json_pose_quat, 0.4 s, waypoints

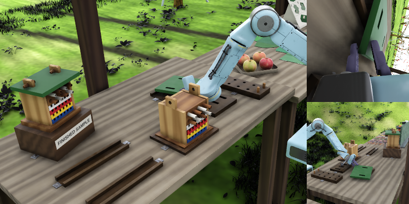R 643 262 26, 84 -20 -51, 48 -17 86, 23. Base. Camera -295 1334 771, 64 -60 -47, -71 -70 -8
{"arm": {"position": [0.643, 0.262, 0.026], "rotation": [0.378, 0.696, 0.520, 0.319], "gripper": 0.023}, "base": [0.000, 0.000, 0.000]}

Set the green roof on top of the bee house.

{"arm": {"position": [0.643, 0.260, 0.042], "rotation": [0.433, 0.675, 0.476, 0.362], "gripper": 0.000}}
